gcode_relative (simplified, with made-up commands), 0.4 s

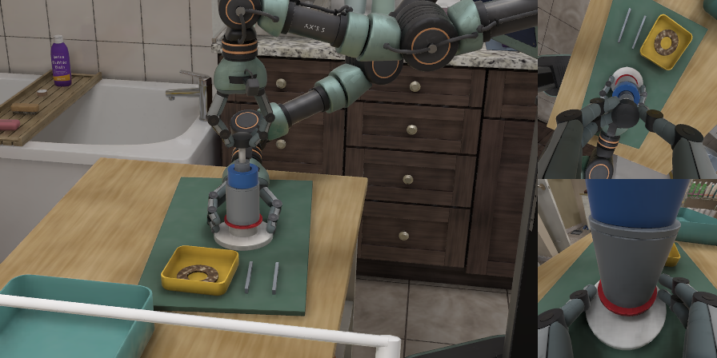R 659 46 34, 33 85 -41, 94 -32 10, 84, tips 0 -51 146, 12 50 146, -12 50 147. L 662 52 208, 0 0 -100, 100 -8 0, 25, tips 0 21 144, 12 -18 145, -12 -24 146. Base. Camera 1071 1344 757, -30 -85 -42, -94 34 0

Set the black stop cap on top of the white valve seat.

T1 G91 G1 X0.3 Y0.0 Z-0.3 A0.0 B0.0 C0.0 S85.7
T2 G91 G1 X-0.3 Y-0.7 Z2.5 A-0.3 B-0.3 C-0.4 S30.1
T2 M100 (thumb) 0.0 29.0 12.1
T2 M100 (index) 0.0 -18.7 5.5
T2 M100 (middle) 0.0 -28.6 10.1
